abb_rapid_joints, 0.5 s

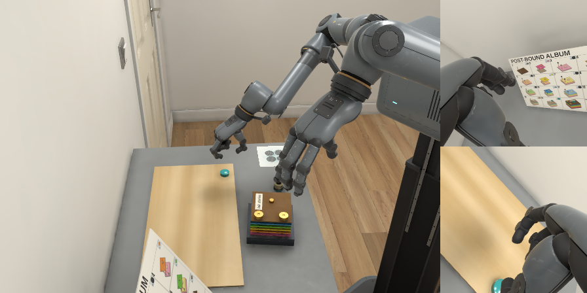R joints -49 62 7 124 23 -39 54, 353 -484 966, 0 2 -100, 93 -36 -1, 29, tips 17 15 108, 27 78 109, 6 43 74, -13 40 66. L joints 98 57 -64 86 -102 85 -129, 603 60 1367, 0 0 -100, -100 0 0, 96, tips 17 13 122, 29 -106 123, 6 -107 125, -18 -107 121. Torso joints 819. Base. Camera 1103 476 1858, -49 -66 -58, -79 61 -3
T_ROB_R: MoveAbsJ [-48.8,62.3,7.3,123.7,22.9,-39.3,53.8], vmax, fine, tool0;
T_ROB_R: g_MoveTo 29.1;
T_ROB_R: Set_thumb [17.1,14.9,108.0];
T_ROB_R: Set_index [26.8,77.5,108.6];
T_ROB_R: Set_middle [5.6,43.4,74.5];
T_ROB_R: Set_ring [-13.1,40.2,66.4];
T_ROB_L: MoveAbsJ [98.3,57.0,-64.3,86.1,-102.5,84.7,-129.2], vmax, fine, tool0;
T_ROB_L: g_MoveTo 96.0;
T_ROB_L: Set_thumb [16.9,12.6,122.0];
T_ROB_L: Set_index [29.1,-106.0,123.5];
T_ROB_L: Set_middle [5.6,-106.9,124.6];
T_ROB_L: Set_ring [-18.0,-107.0,121.0];
Set_torso [818.6];
Set_base [0.0,0.0,0.0];

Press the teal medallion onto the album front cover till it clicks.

T_ROB_R: MoveAbsJ [-38.7,51.8,-0.5,108.2,14.2,-37.3,56.3], vmax, fine, tool0;
T_ROB_R: g_MoveTo 29.3;
T_ROB_R: Set_thumb [17.8,14.5,107.9];
T_ROB_R: Set_index [27.0,77.6,108.5];
T_ROB_R: Set_middle [5.6,44.1,73.9];
T_ROB_R: Set_ring [-13.2,40.4,66.1];
Set_base [0.0,-0.1,0.0];
